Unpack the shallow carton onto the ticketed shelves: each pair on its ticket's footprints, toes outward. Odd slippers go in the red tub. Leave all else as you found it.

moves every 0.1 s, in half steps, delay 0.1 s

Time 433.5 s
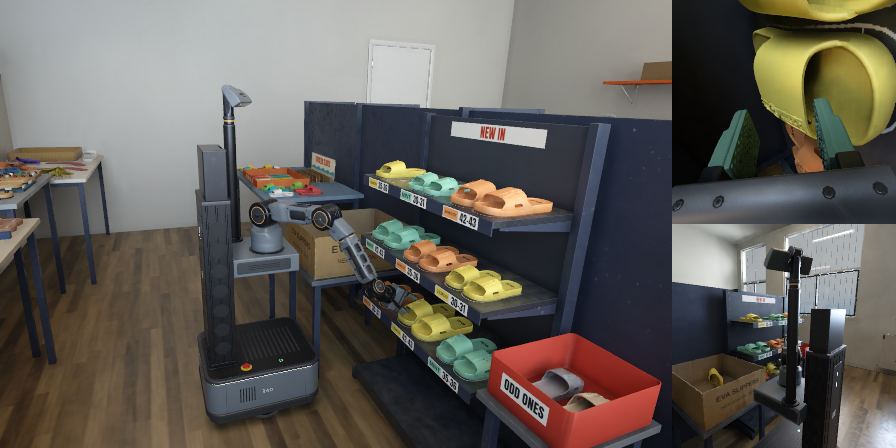C516 R580695657581547534457588482051e493609669

R415464475506510508500
R414456487508516514504
R418452503513522520500
R425450518515528524500
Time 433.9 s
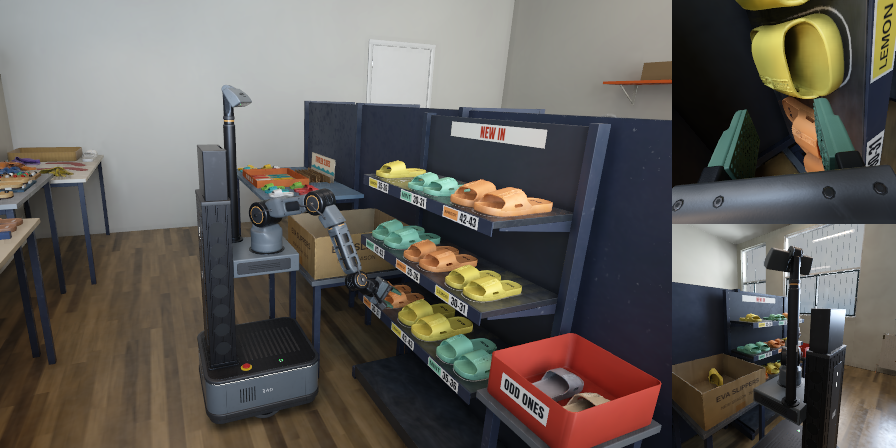C516 R562687652581551528449585491051e486592665

R433450534515534530500
R437450548513538534500
R440450560511540536500
R442450566509542536500
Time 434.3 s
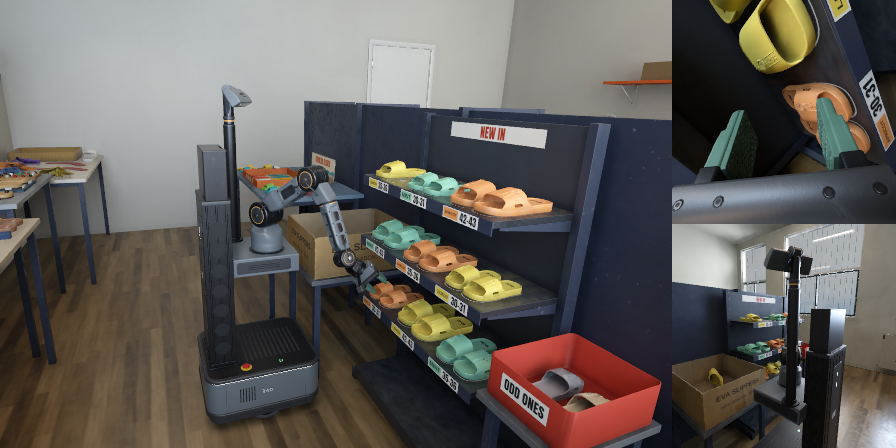C516 R547676660574566514432572515055e479571673

R442450572507544536500
R446450572505542532500
R462462557503532522500
R477476537500520514500
